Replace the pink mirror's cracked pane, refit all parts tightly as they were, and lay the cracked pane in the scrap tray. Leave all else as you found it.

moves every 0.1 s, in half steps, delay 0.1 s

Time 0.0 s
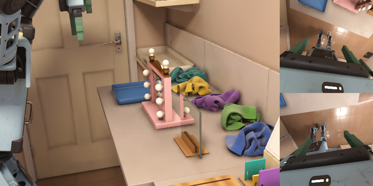C519 R446545535500600499531499405110e420501462 L444532606499600500531501405110e395498661

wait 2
R501500497
R503498493502502499500
R507496489503506498500
R508496483503508498500e486504485
R510496478504508500500e482506483
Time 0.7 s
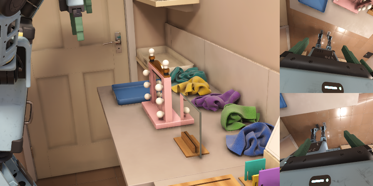C519 R447544533501600501529500404110e420502460 L444533606499600500531501405110e395498661

R510494475506510499500e482510478
R512496471506512499500e482514476
R515494467508512497500e479516473
R514496463508514497500e478522469
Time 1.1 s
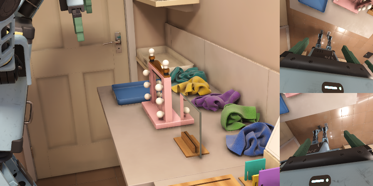C519 R449543528502600505522504403110e416504456 L444532606499600500531501405110e395498661

R515496460510514496500e477526467
R514498458511514498500e476530465
R515502455512516500500e478534464
R515504455514516500500e479538463
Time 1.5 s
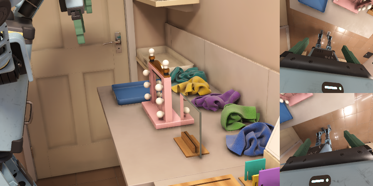C519 R452542519505599512512511401110e411510448 L444533606499600500531501405110e395498661

R515506455514514500500e479542463
R515512455514512500500e483548466
R514516458515512502500e486554466
R513520461517512504500e490556469
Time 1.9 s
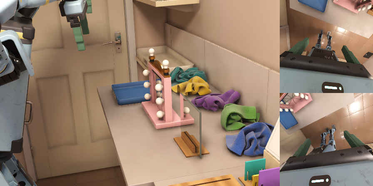C519 R456544509506597523500523403110e407519440 L444533606499600500531501405110e395498661

R512524466517508504500e496558472
R515526474517506504500e503560475
R516530480518504505500e509560480
R516534488516502507500
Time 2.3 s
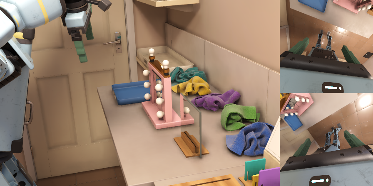C519 R458549501506593536493536407110e406533434 L444532606499600500531501405110e395498661

R517534497515500505500
R518534505513496506500e527558495
R517534515511494507500e542558502
R518534524510492505500e544554506
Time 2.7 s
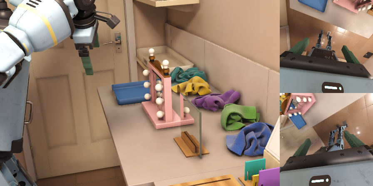C519 R463557500500588548491548413110e413549431 L444533606499600500531501405110e395498661

R519530531509490504500e547544511
R517528539508486505500e551538518
R514528545503486505500e558534521
R514522548499484503500e554522523
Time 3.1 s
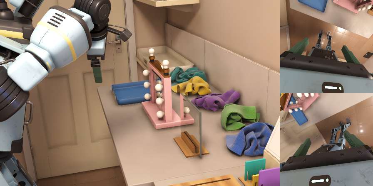C519 R466563506494584553495553415110e420557434 L444533606499600500531501405110e395498661

R510518550498484501500e557514530
R509514551496484500500e556506533
R507512552492482498500e556496536
R507510552491482496500e550488535
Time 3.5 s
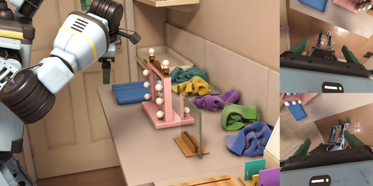C519 R469568517486585551505552415110e433560440 L444532606499600500531501405110e395498661

R506508551491484496500e547482537
R504506547488486496500e541474536
R502504544486486492500e541472538
R501504539483486492500e534466535
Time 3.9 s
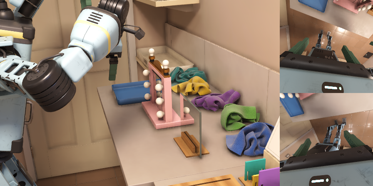C519 R470570528482589542517545412110e444556448 L444532606499600500531501405110e395498661

R501502535483488492500e530462536
R502500529482490490500e524458535
R503502524482492490500e520462532
R504498521485492491500e516458533
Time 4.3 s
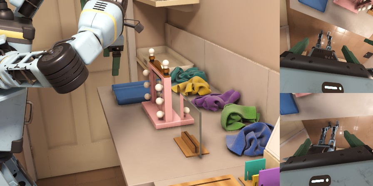C519 R471570537485595526529530409110e452546458 L444533606499600500531501405110e395498661

R503500517485494491500e512460530
R505498511484496489500e509464525
R504496510485496491500e504462521
R504498507486496492500e505468523
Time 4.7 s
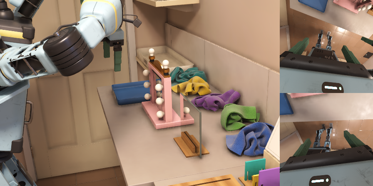C519 R471570540491598515534518408110e453539463 L444533606499600500531501405110e395498661

R506496506487498491500e501470516
R505496504490500492500e499470517
R504496502491500494500
R504498500491500494500e499482510
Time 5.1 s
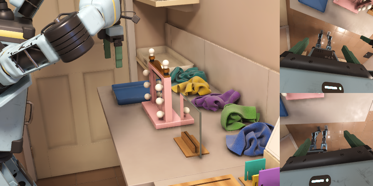C519 R472569541497600505537506407110e454532468 L444532606499600500531501405110e395498661

R504498500492498495500
hold
R500500500497500499500
hold
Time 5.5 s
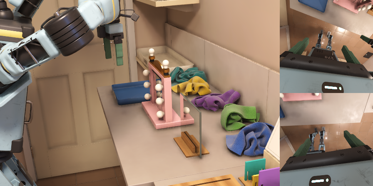C519 R473569541499600500538500407110e454530469 L444533606499600500531501405110e395498661

hold
hold
B502498498
B510492492
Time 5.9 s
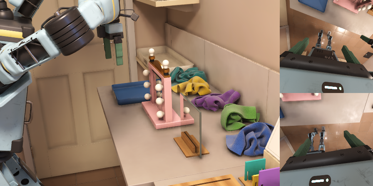C519 R473569541500600500537500407110e454529469 L444532606499600500531501405110e395498661

B522484485
B531476478
B535472475
B534473476
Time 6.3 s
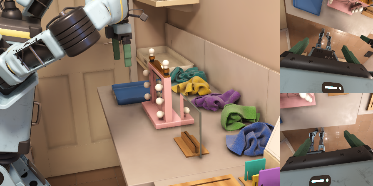C519 R483569531500600499533500405110e459529462 L458533598499600500526500403110e408498656

B527479481
B516488488
hold
hold
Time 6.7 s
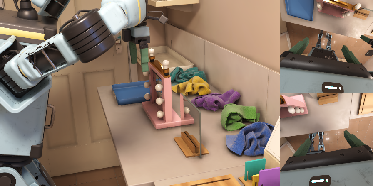C519 R495569520499600500528500404110e467529451 L473533588499600501521501402110e428498647

hold
hold
hold
hold
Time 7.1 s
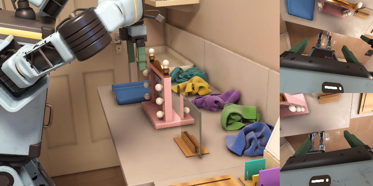C519 R493569521500600500528500404110e467529451 L471533588499600500521501402110e427498648

hold
hold
R514500526 L529500524
R534502554500500500460 L566500548500502500472
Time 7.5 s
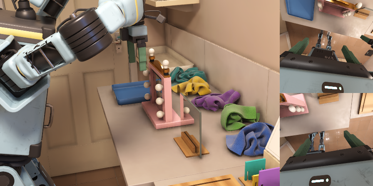C519 R494569521500600500528500404110e467529451 L472532589499600501521501402110e428498648

R550506580 L591502570e528526504
R554504594500500500460 L602504580500502500460e530526495
R552502595499498498460 L602516580501504497465
R554502594501498497468 L594536571501504497469
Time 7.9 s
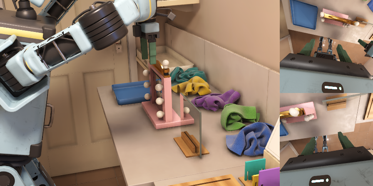C519 R506569542499600499528499404060e477527472 L495534606499600500519500402059e436505648

R554502589 L572572554
R549502582e518498593 L547606534500502500500
R538502564e508494573 L522620517500504500500e512542542
R526500545e504500552 L505618504e505536542
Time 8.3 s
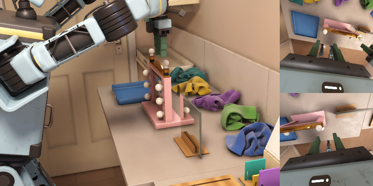C519 R516570559499600499529500404042e482526492 L506555615499600500517500401042e442516653

R511496521 L498592497501502497500
R503500505 L499566498
L502534499
hold
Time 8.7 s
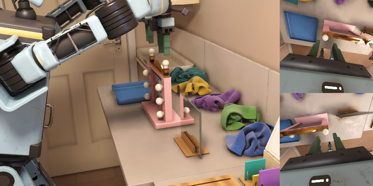C519 R518570562500600500529500404042e482527496 L506570615500600500516500401042e442520658

L499500498
hold
hold
L500500500
R500514500500502500500 L500514504
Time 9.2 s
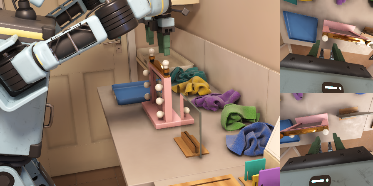C519 R518570562500600500529500404042e482527496 L506570615500600500516500401042e443521658

R501538502503504501500 L504540510500502500500
R502552503503504501500 L505554511501504502500
R503548505 L504552507
R502534503 L501536502
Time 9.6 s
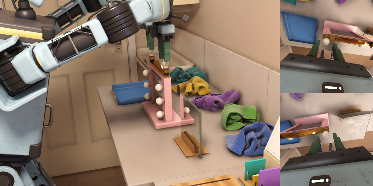C519 R518577562500600501527501404042e483530494 L506577616499600500514500401042e444524660

L498516501
hold
hold
hold
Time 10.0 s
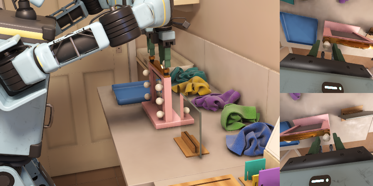C519 R518581563500600501526501404042e484532494 L506582616499600501514501401042e444526661

R500502500500502500460 L502500499500500500460
R500500500500502500460 L500500500500500500460
R500500500500500500460 L500500500500500500463
hold
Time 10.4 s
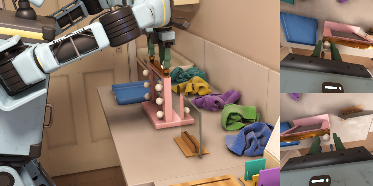C519 R518581563500600501525501403042e484532494 L506582616499600501514501401023e444526661

hold
R500500500500500500470
hold
hold
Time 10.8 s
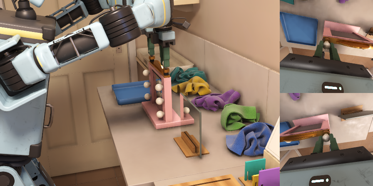C519 R518581563500600501526501403022e484532494 L506582616499600501514501401022e444526661

R498498501 L500502500
R500492500 L500510500
R501488502 L500512500
R499482503
R499478503
R500488500
R502494499 L500514500498500501500
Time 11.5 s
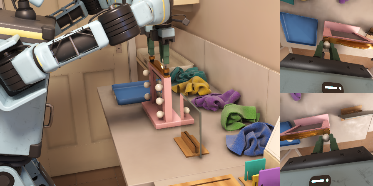C519 R518578563500600501526501403022e484531495 L506582616500600501514501401022e444526661

Le498498501
hold
hold
hold
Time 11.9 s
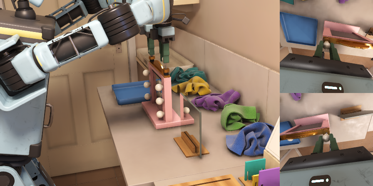C519 R518577563500600501526501403022e484530495 L506582616500600500514500401022e444526661

hold
hold
R503498501
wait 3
L500506500
L500500500
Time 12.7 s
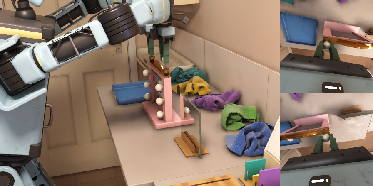C519 R518578563500600501526501403022e484531495 L506582616500600500514500401022e444526661

L500494500
R500498500 L500486500
L500480500
L500482500
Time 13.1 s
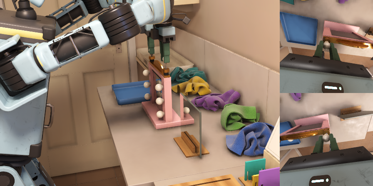C519 R518577563500600501526501403022e483530495 L506580616499600500514500401022e444525661

L500492500
L500498500
hold
hold
R493482493 L493482507
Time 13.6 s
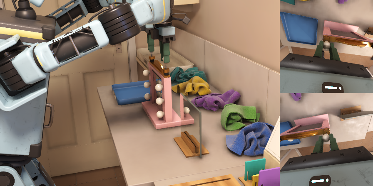C519 R518577563500600501526501403022e484530495 L506578616499600500514500401022e443524660

R483466485500504500500 L479466520
R464472466500526500500 L450474545
R449494449500552500500e482478433 L423496569
R443512443501572502500e479482426 L410518582e418508591
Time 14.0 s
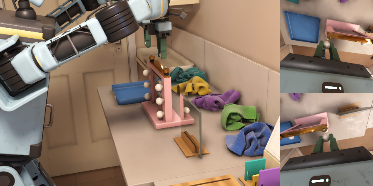C519 R513572557500600501512501401022e481526486 L499574623500600500514500401022e434522671

R444524445501582502500e480492430 L407534584e414516589
R453540451503588501500e481496439 L412548581e414528585
R460558459501592502500 L415562579501500502500e416542576
R466566465500596500500 L417566578e413550569
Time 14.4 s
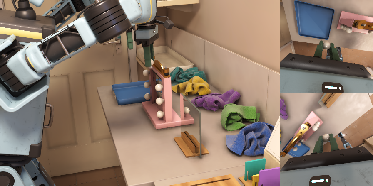C519 R502578547501600502459502409022e477525474 L481580639500600500514500401022e420526686

R470570471500598500500 L418564577e409552562
R472574475503598501500 L417566578
R478574476502600499500 L417566575
R480574479500598500500 L421572570
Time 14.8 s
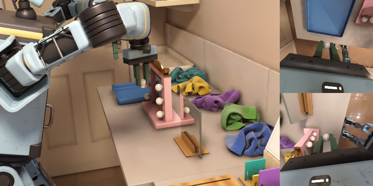C519 R495595540500600502405501469022e475528466 L460597658500600500514500401022e393542702

R482580483501596502500e504514495 L428584566
R487582487502594499500e507516500 L448602549
R491580489500594500500e511518507 L468616532
R495582492501588502500e516526514 L485618517
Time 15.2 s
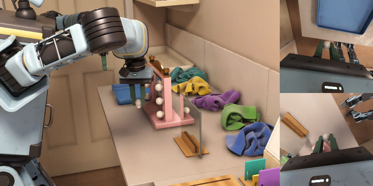C519 R491610537501600501405500532022e476530465 L447614670500600499514499401022e379554705

R500582496500582500500 L496610505
R500580500500566500500e521550511 L502582499
R500580500502548499500e520560506 L500558500
R500562500502526499500e513544506 L500534500
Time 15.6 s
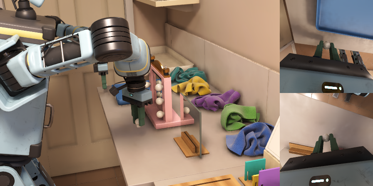C519 R491629536499600500440499580022e480538468 L445637672499600500514500401022e381558705

R500542500 L499520498e504510500
R500526500 L502508499
R500522500e503524498
R501510502
